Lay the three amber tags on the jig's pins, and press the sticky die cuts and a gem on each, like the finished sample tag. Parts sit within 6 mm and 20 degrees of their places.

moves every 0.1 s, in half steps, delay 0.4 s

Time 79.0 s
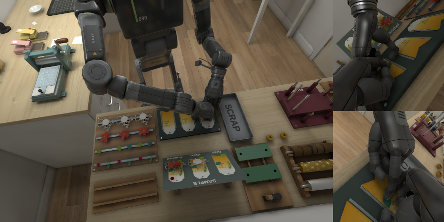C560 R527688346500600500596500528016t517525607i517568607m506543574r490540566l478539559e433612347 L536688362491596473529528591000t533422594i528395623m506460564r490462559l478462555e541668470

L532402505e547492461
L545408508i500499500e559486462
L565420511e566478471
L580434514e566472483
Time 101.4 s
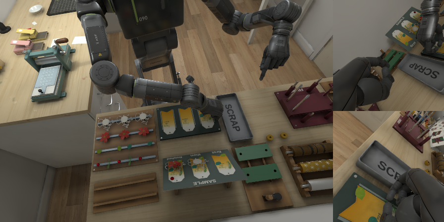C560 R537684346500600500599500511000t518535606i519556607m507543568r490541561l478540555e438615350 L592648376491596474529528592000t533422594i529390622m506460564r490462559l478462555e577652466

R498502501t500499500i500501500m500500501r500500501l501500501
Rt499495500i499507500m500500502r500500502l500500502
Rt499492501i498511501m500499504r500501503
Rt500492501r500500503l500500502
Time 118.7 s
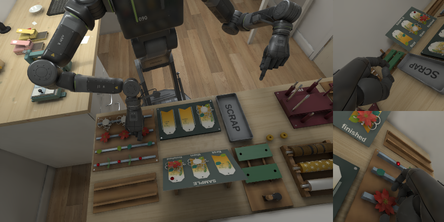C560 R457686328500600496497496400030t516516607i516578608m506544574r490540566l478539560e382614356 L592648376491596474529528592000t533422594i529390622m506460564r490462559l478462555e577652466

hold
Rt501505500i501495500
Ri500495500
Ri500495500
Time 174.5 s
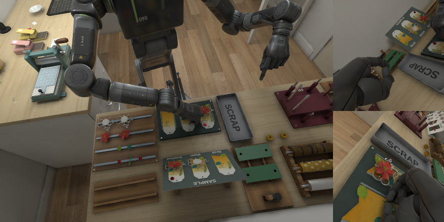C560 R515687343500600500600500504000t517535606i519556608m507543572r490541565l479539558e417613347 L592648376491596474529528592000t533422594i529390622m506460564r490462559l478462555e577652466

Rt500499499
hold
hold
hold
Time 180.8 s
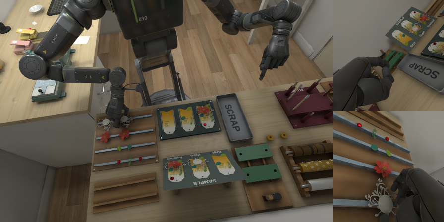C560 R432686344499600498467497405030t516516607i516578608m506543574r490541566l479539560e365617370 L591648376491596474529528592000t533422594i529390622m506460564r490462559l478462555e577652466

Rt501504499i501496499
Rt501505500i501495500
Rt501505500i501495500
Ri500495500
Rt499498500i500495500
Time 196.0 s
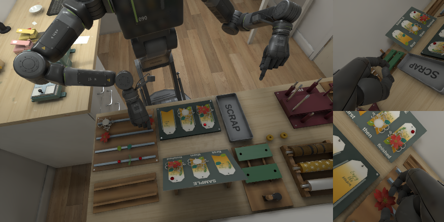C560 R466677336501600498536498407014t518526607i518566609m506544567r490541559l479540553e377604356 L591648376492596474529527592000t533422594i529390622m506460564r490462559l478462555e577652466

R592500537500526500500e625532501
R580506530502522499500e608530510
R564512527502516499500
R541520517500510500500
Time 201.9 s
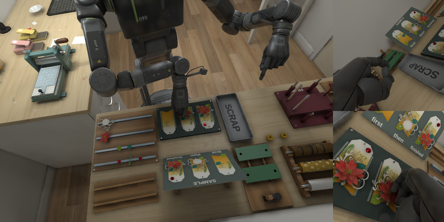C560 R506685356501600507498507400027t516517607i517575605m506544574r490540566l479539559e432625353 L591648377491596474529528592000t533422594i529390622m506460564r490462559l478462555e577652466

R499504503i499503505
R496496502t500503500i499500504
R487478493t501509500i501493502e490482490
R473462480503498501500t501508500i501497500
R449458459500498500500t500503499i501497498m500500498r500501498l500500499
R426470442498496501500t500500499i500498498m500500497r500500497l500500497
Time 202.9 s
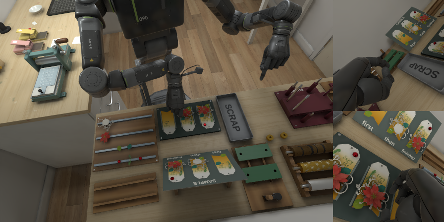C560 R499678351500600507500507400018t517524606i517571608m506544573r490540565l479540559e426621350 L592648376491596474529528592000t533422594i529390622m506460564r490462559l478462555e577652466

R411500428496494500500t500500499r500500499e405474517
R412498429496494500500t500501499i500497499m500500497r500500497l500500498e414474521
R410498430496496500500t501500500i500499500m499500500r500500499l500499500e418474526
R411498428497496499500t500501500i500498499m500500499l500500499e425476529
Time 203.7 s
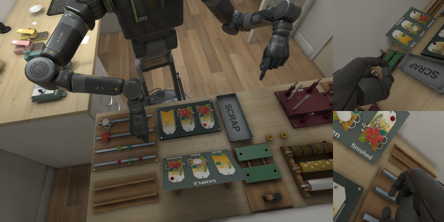C560 R462677320500600502507502400011t517528606i518564607m506543573r490540565l479539559e386608352 L591648376491596474529528592000t533422594i529390622m506460564r490462559l478462555e577652466

R425500441e467488522
R439504449498498501500e477496517
R456512465e490498507
R475518479
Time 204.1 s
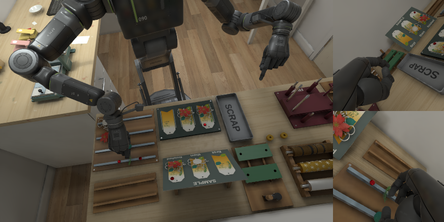C560 R444677304500600500511499401011t517529607i518565608m506543574r490540566l478539560e373604359 L591648376491596474529528592000t533422594i529390622m506460564r490462559l478462555e577652466

R488512491
R496506497
R500500500499498498500
hold
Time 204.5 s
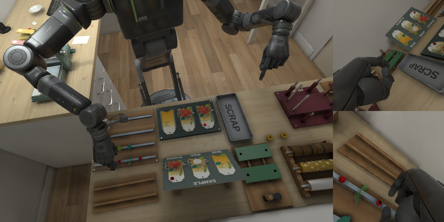C560 R432679295500600499513499401011t517529607i518565608m506543574r490540566l478539560e368602362 L591648376491596474529528592000t533422594i529390622m506460564r490462559l478462555e577652466

hold
hold
hold
R501498502
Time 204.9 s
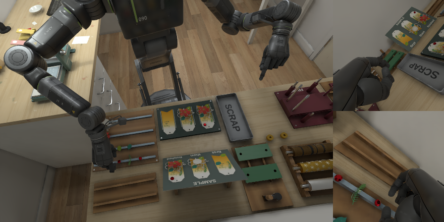C560 R431680294501600498513498401011t517529607i518565608m506543574r490540566l478539560e368603362 L591648376491596474529528592000t533422594i529390622m506460564r490462559l478462555e577652466

hold
R501500502
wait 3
R509514500501502502500
R516528500
R512528501
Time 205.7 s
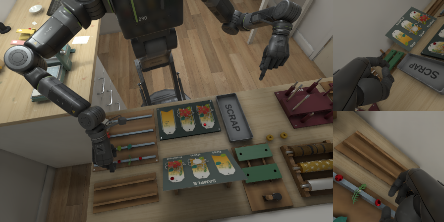C560 R431680294501600498513498401011t517529607i518565608m506543574r490540566l478539560e368603362 L591648376491596474529528592000t533422594i529390622m506460564r490462559l478462555e577652466

R504516500498500501500
R501510502
R498506501
hold
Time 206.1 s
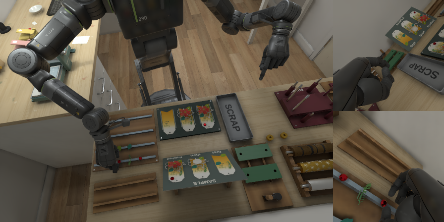C560 R433684294500600499512499401011t517529607i518565608m506543574r490540566l478539560e370605361 L591648376491596474529528592000t533422594i529390622m506460564r490462559l478462555e577652466

hold
Rt500503500i500497500
Rt500505500i500494500
hold
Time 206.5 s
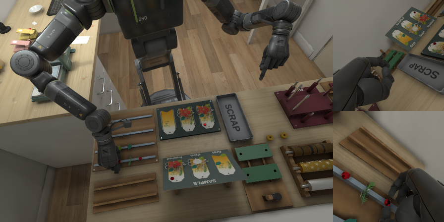C560 R434686294500600498512498401011t517529607i518565608m506543574r490540566l478539560e371606361 L591648376491596474529528592000t533422594i529390622m506460564r490462559l478462555e577652466

Ri501494500
Rt500502500i501494500
Rt500497499i501494499
Rt500499499i500498498l501500499
Rm500500498r500500498l501500498
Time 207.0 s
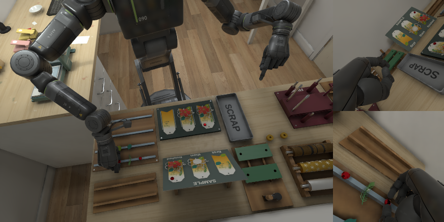C560 R434686294500600498513498401004t517533607i518560608m506543574r490540566l478539560e371606361 L591648376491596474529528592000t533422594i529390622m506460564r490462559l478462555e577652466

Ri500499498m500500497r500500497l500500497
Rt500502499i500498499m500500497
Ri500498500m500500497r500501498l500500498
R500500500
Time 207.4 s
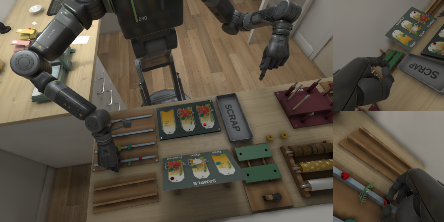C560 R434686294500600498512498401003t517532606i519557609m506543574r490540566l479539560e371606361 L591648376491596474529528592000t533422594i529390622m506460564r490462559l478462555e577652466

Rr500501499
hold
hold
R500498500
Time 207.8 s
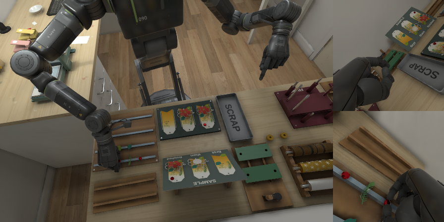C560 R434686294500600498513498401003t517532606i518557608m506543571r490540563l479539557e371606361 L591648376491596474529528592000t533422594i529390622m506460564r490462559l478462555e577652466

hold
R500496500
R501492502
R506476503
R515462508
R541458521
R567464536e524490480
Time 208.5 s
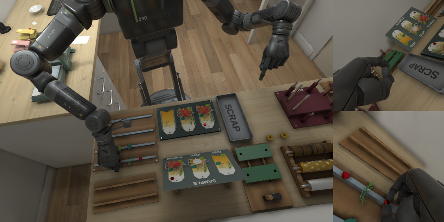C560 R434686294500600498513498401002t517533606i518557608m506543569r490541562l479539556e371606361 L591648376491596474529528592000t533422594i529390622m506460564r490462559l478462555e577652466

R590474545
R600486551
R601496552503500501500
R601498552e575518466
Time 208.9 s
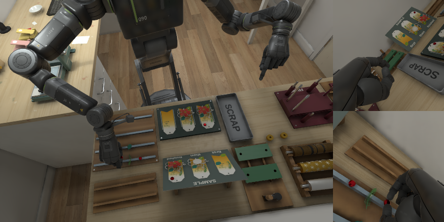C560 R440679297500600498512498401002t517533606i518557608m506543569r490541562l479539556e371604360 L591648376491596474529528592000t533422594i529390622m506460564r490462559l478462555e577652466

R601500552e579516469
R601498552e583518473
R601500552502500499500e588520478
R601498552e593518482
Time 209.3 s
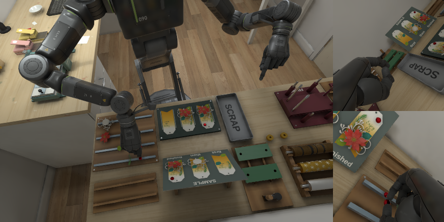C560 R460677307500600499512499401002t517533606i518557608m506543569r490541562l479539556e382606354 L591648376491596474529528592000t533422594i529390622m506460564r490462559l478462555e577652466

R599498553e595518487
R595500549e595518494
R583508544e587520501
R567514536e571520505
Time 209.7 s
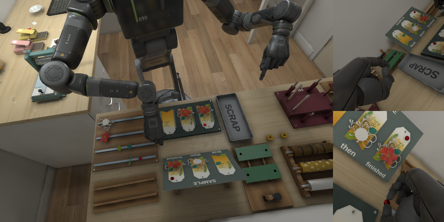C560 R482677318500600500512500401002t517533606i518557608m506543569r490541562l479539556e399610348 L592648376491596474529528592000t533422594i529390622m506460564r490462559l478462555e577652466

R543524525e549520507
R523526513
R507518505
hold
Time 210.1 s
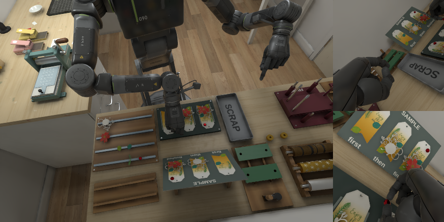C560 R501678328500600500512500401002t517533606i518557608m506543569r490541562l479539556e419614347 L592648376491596474529528592000t533422594i529390622m506460564r490462559l478462555e577652466

hold
hold
hold
hold
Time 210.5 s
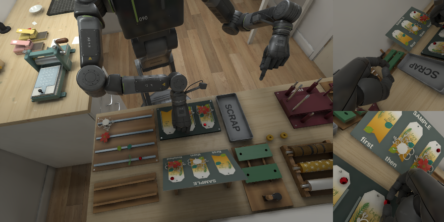C560 R506683331500600500512500401002t517533606i518557608m506543569r490541562l479539556e426617348 L592648376491596474529528592000t533422594i529390622m506460564r490462559l478462555e577652466

R496496500
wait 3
R497510499t500502499i501496498m500500499r499500499l500501499
R497520499502500499500t500503499m500500498r499500498l500501498
R496522502t500504498i501495497m500500497r500500497
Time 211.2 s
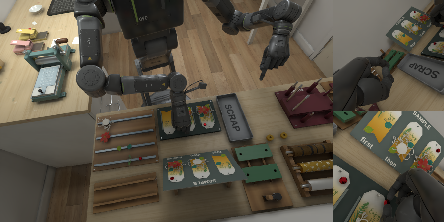C560 R506682331500600500512500401002t517533606i518557608m506543569r490541562l479539556e425617348 L592648376491596474529528592000t533422594i529390622m506460564r490462559l478462555e577652466

R498514501l500501498
R498510501m500501498r500501498
R498508501
R498506501
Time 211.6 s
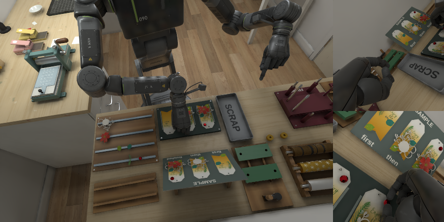C560 R506685331500600500512500401002t517533607i519557609m506544568r490541561l478540555e425619349 L592648376491596474529528592000t533422594i529390622m506460564r490462559l478462555e577652466

R498506501m500500499l501500499
R498510501t500505497i501493497r500501499
R498514501m500500498r500501498l500500499
Rt501506497i502492497l500501499
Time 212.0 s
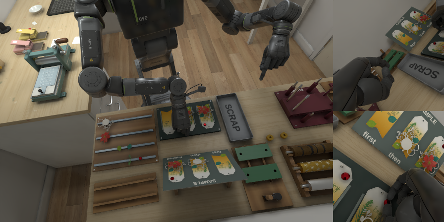C560 R506687331500600500512500401002t517533607i518557608m506544566r490542558l478541553e425620349 L592648376491596474529528592000t533422594i529390622m506460564r490462559l478462555e577652466

Rt501507496i502491496
Rt501508496
Rm500501499r500500499l500500499
hold
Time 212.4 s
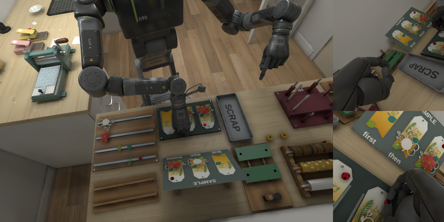C560 R506688331501600500512500401002t517533606i518557608m506544564r490543557l478541552e425621350 L591648377491596474529528592000t533422594i529390622m506460564r490462559l478462555e577652466

R498506501
R498502501t501506497i501493497
Rt500502499i500497499
Rt500499500i500501500
R498502501t500498500
Rt500497500i500502500
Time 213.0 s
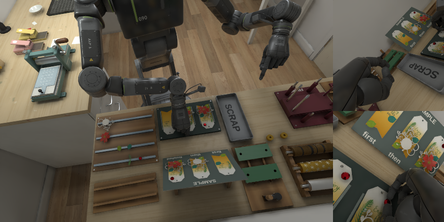C560 R506688331501600500512500401003t518534606i519557608m506545563r490543556l478542551e425621350 L591648377491596474529528592000t533422594i529390622m506460564r490462559l478462555e577652466

Rt500497500i500503500
Ri500504501
Rt500498500i500505501
Ri499504501
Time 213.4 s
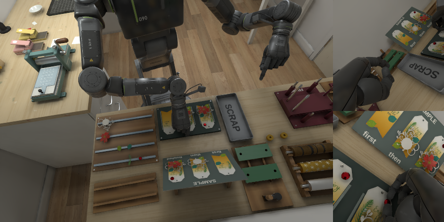C560 R506688331500600500512500401004t518533606i519558608m506545563r490543556l478542551e425621349 L592648377491596474529528592000t533422594i529390622m506460564r490462559l478462555e577652466

R497496499
R496490497t500497500i499507501m500499502r500499502l500500501
R488472495500498500500t500498500i499507500m500498506r500499504l500499503e491480491
R476454493500494500500i499503500m500498507l501497504e472468486
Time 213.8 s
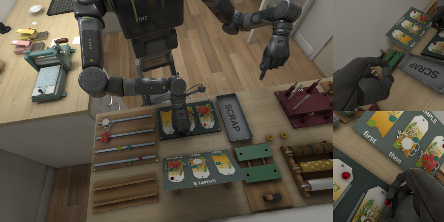C560 R506688331500600500513500401008t517530606i519560607m506545563r490543556l478542551e425621350 L592648376491596474529528592000t533422594i529390622m506460564r490462559l478462555e577652466

R448452483500488500500i499499500m500499507r500499506l500499504e438462486
R420460475497482499500m500500505e407462491
R402474469497478499500m500501504r500499505l500500502e389464501
R396486467499474498500r500500502l501500502
